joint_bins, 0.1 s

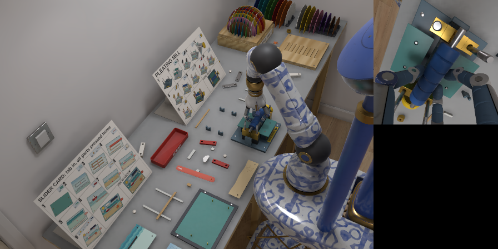R joints 8 34 -35 118 27 38 -62, 366 -239 90, -6 0 -100, 100 2 -6, 31, tips 0 -29 147, 16 14 144, -16 14 144. Torso joints 579. Base. Camera -65 815 1290, 42 -54 -73, -84 -53 -9

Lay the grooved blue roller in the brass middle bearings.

129 129 129 128 129 127 127 30 128 128 128 128 128 128 128 128 128 128 128 128 128
